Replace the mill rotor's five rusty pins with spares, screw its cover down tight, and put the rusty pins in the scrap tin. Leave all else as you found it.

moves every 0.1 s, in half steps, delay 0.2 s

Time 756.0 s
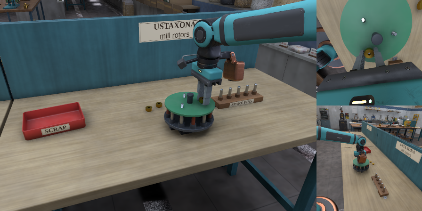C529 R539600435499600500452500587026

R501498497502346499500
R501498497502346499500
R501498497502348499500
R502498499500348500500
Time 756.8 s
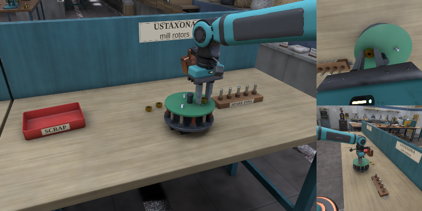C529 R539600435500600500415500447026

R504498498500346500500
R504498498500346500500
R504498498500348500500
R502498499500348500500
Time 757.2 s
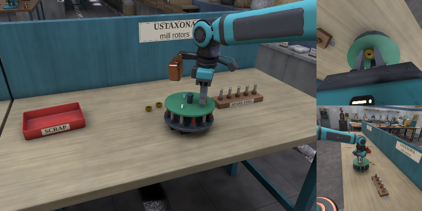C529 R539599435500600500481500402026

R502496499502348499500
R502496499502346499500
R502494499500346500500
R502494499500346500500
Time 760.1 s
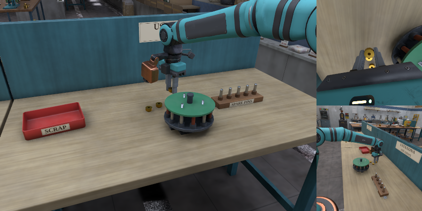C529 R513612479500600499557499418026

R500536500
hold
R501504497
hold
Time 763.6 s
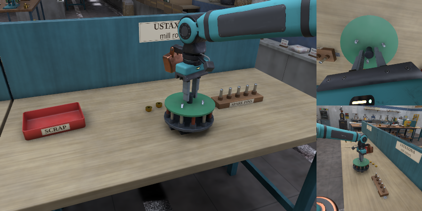C529 R528597437500600500423500436023

R501474497
R497452495
R478438482
R452438462
R412452432
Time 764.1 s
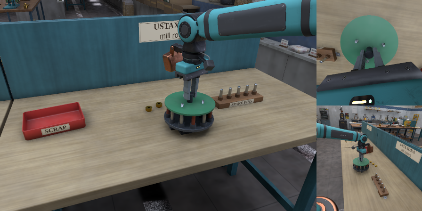C529 R528595437500600500423500436023

R377470403
R349494379
R344522377
R361544389
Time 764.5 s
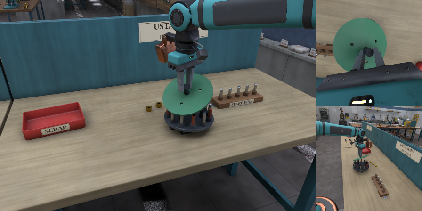C529 R519586431503600503423504436024

R376578401
R402614422
R432632445
R461622468
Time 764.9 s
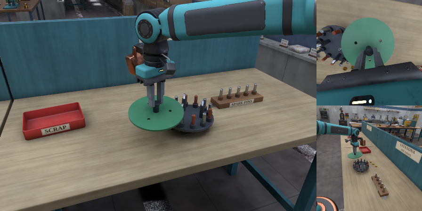C529 R496593413501600500423501436023

R482600482
R495572491
R500552496
R502530499
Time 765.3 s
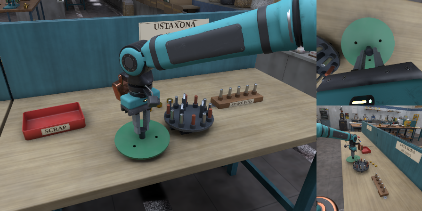C529 R487612406500600500423500436023

hold
R502516499
hold
hold
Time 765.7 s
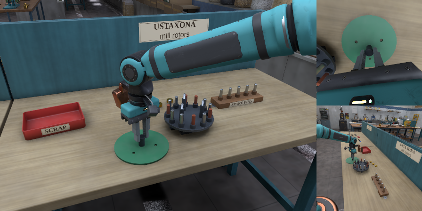C529 R487617406499600500423500436023

R500496500500500500500
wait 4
R502494499
hold
hold
hold
R502498499500500500517
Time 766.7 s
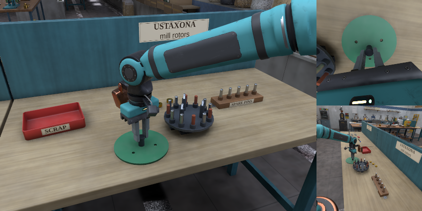C529 R486617406500600500423500436023

hold
R502498499
hold
R502496499
R504482500
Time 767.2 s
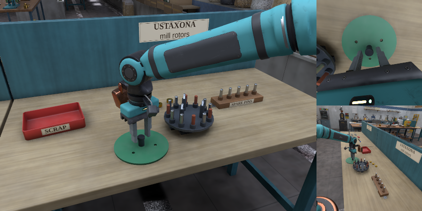C529 R486617406500600500423500436040

R507462505
R525434528500496500500
R546416555500492500482
R571416592500490500500
R591428618500488500500
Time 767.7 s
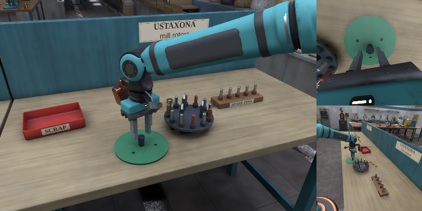C529 R487613407500600500423500436040

R598452627500488500500
R595472622500488500500
R575498594
R550520564502494499500
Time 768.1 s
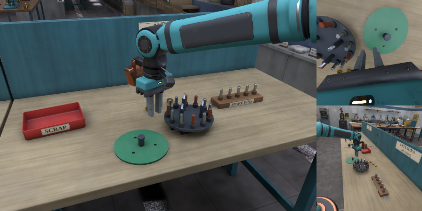C529 R499601422499600499427499432022

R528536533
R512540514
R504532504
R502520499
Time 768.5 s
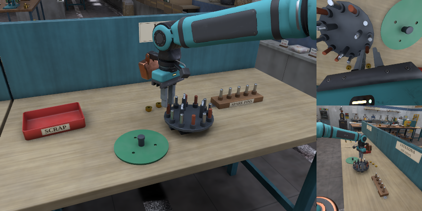C529 R508603435499600499430499429022

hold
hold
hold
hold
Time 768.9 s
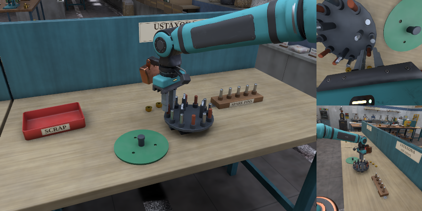C529 R509607435500600500430500429022

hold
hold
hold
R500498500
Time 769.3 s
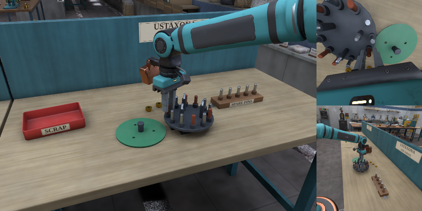C529 R509607435500600500430500429022

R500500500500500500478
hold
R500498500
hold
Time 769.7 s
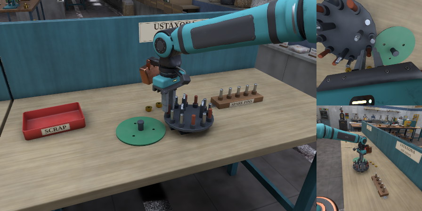C529 R509607435500600500430500429012

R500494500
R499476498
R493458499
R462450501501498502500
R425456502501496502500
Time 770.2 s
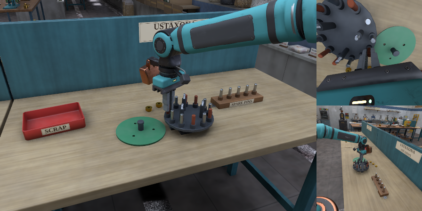C529 R509607436500600500430500429010

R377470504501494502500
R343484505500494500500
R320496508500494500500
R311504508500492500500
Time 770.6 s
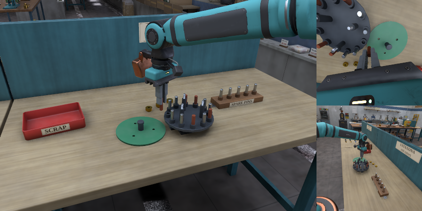C529 R500600436500600500431500427010

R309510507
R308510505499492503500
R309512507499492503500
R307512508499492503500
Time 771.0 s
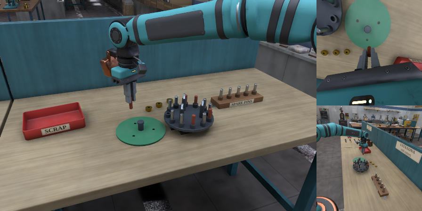C529 R472600438501600500434501425010

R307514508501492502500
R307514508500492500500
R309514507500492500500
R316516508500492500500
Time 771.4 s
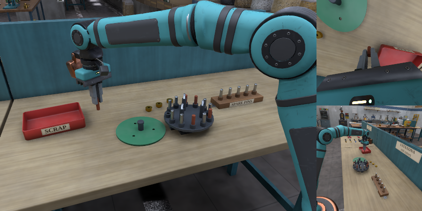C529 R443603439500600500437500422010

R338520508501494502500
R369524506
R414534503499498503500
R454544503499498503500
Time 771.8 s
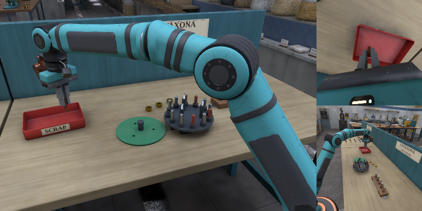C529 R414605441501600500440501420010

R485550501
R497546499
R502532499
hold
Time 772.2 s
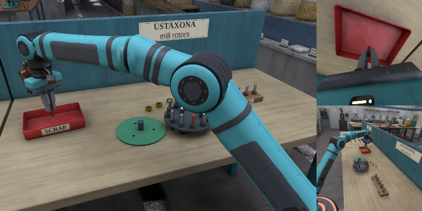C529 R403611441500600500441500419010

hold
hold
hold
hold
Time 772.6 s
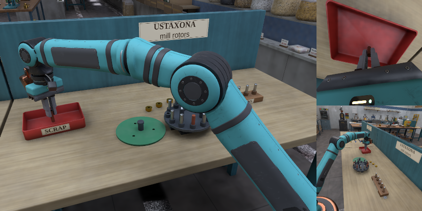C529 R402616441500600500442500419010

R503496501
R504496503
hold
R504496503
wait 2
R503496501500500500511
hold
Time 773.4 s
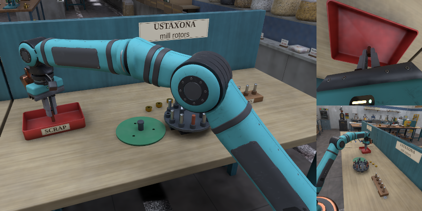C529 R403616441500600500442500419010

hold
hold
R504484500
R504458500500502500500
R523436502500506500500
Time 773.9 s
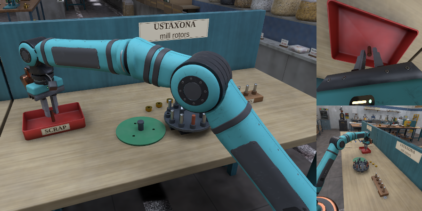C529 R403616441500600500442500419021

R557422507500510500500
R602428511500516500500
R643440517500520500500
R669458520500524500500
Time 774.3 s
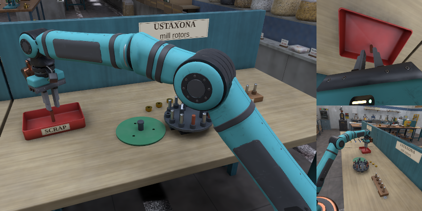C529 R407608442500600500439500421021

R683472521500526500500
R688480521500526500500
R691486522500526500500
R691488522500526500500
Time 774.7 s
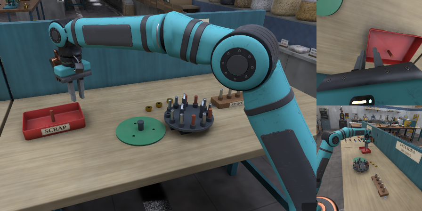C529 R431601445500600500430500429021

R689490523502526499500
R688490521502526499500
R688488521501526497500
R690488521499526498500
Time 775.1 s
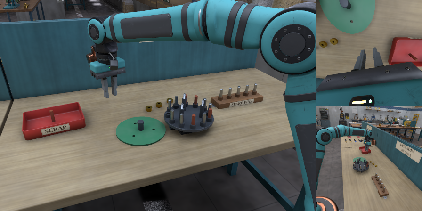C529 R460600448499600500420499439021

R690488521499526498500
R688492521500526500500
R688494521502526499500
R681498521502526499500
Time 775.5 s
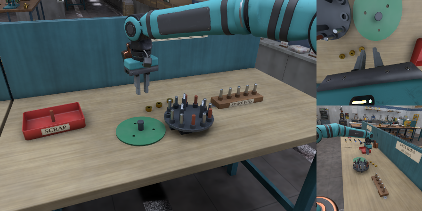C529 R489599452499600500413499451021

R671506519501524497500
R641516516501520497500
R599528510501514497500
R557536507
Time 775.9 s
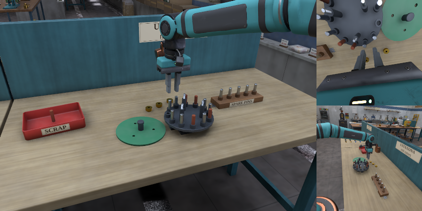C529 R516599455499600500407499464021

R526540503500504500500
R511536499
R504524498
R502512499
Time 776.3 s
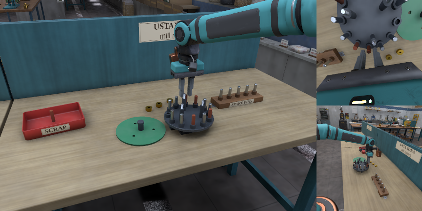C529 R526605456500600500405500468021

hold
hold
hold
R501498497
